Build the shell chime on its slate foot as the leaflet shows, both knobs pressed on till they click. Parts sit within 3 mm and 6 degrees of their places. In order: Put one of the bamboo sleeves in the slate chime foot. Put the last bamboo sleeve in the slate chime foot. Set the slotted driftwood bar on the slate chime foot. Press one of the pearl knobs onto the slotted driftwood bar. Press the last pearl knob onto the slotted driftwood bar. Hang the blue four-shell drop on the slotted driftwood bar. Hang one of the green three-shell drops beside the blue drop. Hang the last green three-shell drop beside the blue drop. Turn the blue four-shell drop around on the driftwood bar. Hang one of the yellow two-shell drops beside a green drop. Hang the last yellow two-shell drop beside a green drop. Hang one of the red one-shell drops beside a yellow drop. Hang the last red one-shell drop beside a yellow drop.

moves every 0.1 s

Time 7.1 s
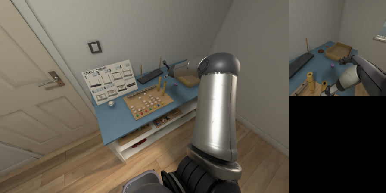C547 R550607405469579553587500550080t513489603i520589604m505590605r491534556e549534306 E477547

hold
hold
hold
R499511499t500503501i500495501m500497500
R499523499t500511501i500486501m500488500
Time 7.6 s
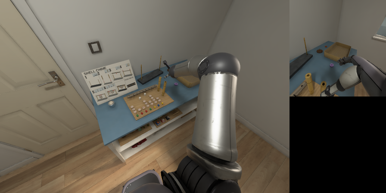C547 R550608405470579554587500549080t513490603i520588605m505589605r491534556e549534306 E477547

R499533499t500512501i500486501m500488500
R499535499501500500500t500513500i500489500m500488500
R499525498t500510500i500489500m500488500
R500513498t500512500i500489500m500488500
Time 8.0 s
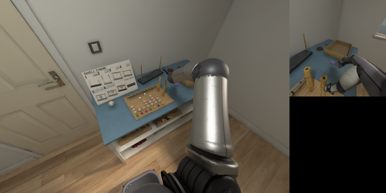C547 R550619405470579554587500548055t513505604i520572606m505574605r491534556e548540310 E477547

Rt500507500i500496500m500490500
Rt500505500i500496500m500495500
R499499499t500504500m500497500
Rt500501500
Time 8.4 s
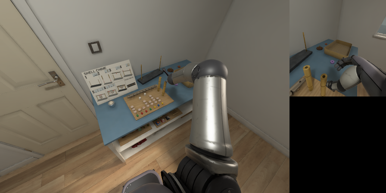C547 R550620405470579554587500549039t513512605i520565606m505565605r491534556e548541310 E477547

R499499499t500510499i500494499m500494499r500500498
Rt500503500i500498500m500498500r500500499
Rt500501500i500501500m500501500
Rt500497500r500500501
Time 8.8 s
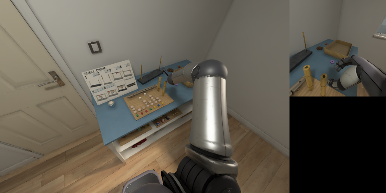C547 R550620405470579554587500549031t513517604i520562605m505562605r491534555e548541310 E477547

hold
hold
hold
R494509505
R490519510
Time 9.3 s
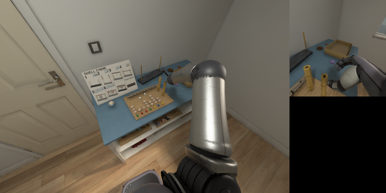C547 R549621406470578554587500549036t513515604i520564605m505564605r491534555e548541311 E477547

R488524513
R490522513
R492518511
R494515508
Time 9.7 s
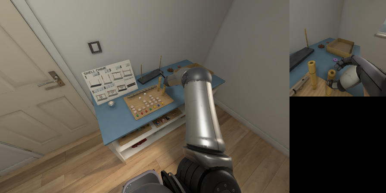C547 R546629410470579554587500548036t513515604i520564605m505564605r491534555e544549315 E477547

R496510505500500500500
hold
hold
R499499499t500504500i500495500m500496500
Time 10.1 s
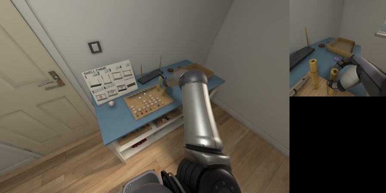C547 R546631412470579554587500549036t513515604i520563605m505564605r491534555e542553316 E477547

Rt500505500m500495500
Rt500505500i500495500m500495500
Rt500504500i500494500m500495500
Rt500504500i500495500m500495500
